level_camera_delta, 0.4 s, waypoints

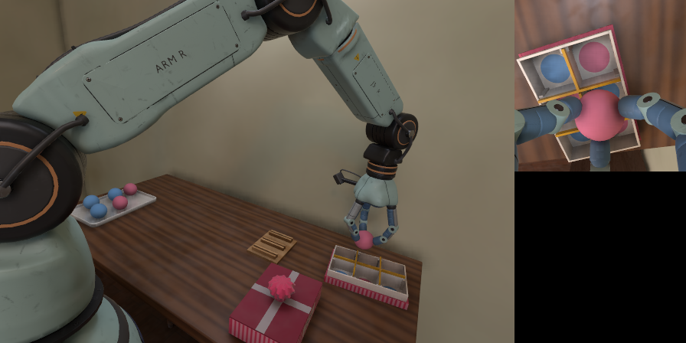R 280 333 563, -1 100 1, 95 1 33, 35, tips 0 -26 145, 22 12 146, -22 13 146. Base. Camera 435, 2 33 94, 100 -7 0

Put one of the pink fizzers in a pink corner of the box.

R566512474500497500485t500507497i489495496m511494496 B499500500
